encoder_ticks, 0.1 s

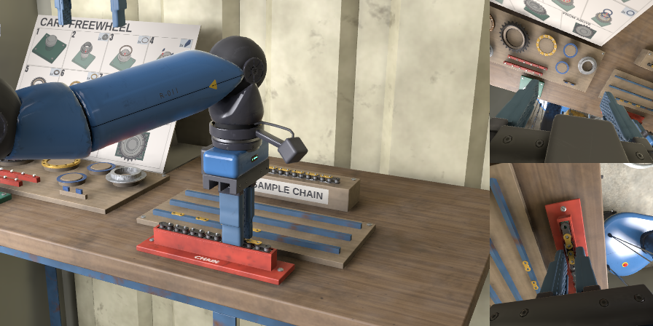R joints 36 -3 102 0 -100 -117, 354 -418 50, 0 0 -100, -99 17 0, 16. L joints -28 50 65 0 -115 28, 616 -67 294, 0 0 -100, 0 -100 0, 94. Torso joints 806. Base. Camera -434 -676 420, 91 29 -31, 30 -95 0
2462,2019,3213,2046,914,720,16,1732,2620,2785,2048,739,2365,94,806,0,0,2048

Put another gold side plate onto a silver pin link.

2462,2020,3226,2046,901,720,16,1732,2620,2785,2048,739,2365,94,806,0,0,2048
